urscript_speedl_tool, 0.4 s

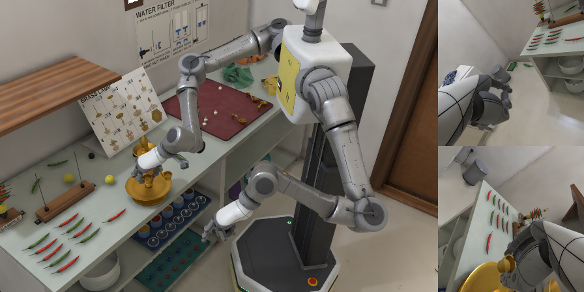R -242 1011 1149, -17 92 36, -91 -1 -41, 27, tips 15 28 134, 26 71 135, 7 73 135, -11 47 60. L 47 958 822, 5 100 -2, 94 -4 33, 0, tips 27 -85 102, 31 -119 131, 6 -43 70, -11 -41 64. Base. Camera 1189, 1 60 80, 100 -2 0

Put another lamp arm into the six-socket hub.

speedl(in_tool([-0.002, -0.003, 0.029, 0.00, 0.00, 0.00]), a=5) # right
rq_move(223) # right
set_thumb([0.000, 0.000, 0.000]) # right
set_index([0.002, 0.003, 0.000]) # right
set_middle([0.000, 0.000, 0.000]) # right
set_ring([0.000, 0.000, 0.000]) # right
speedl(in_tool([-0.001, 0.000, 0.001, 0.00, 0.00, 0.00]), a=5) # left
rq_move(255) # left
set_thumb([0.000, 0.000, 0.000]) # left
set_index([0.000, 0.000, 0.000]) # left
set_middle([0.000, 0.000, 0.000]) # left
set_ring([0.000, 0.000, 0.000]) # left
set_base([0.000, 0.000, 0.000])
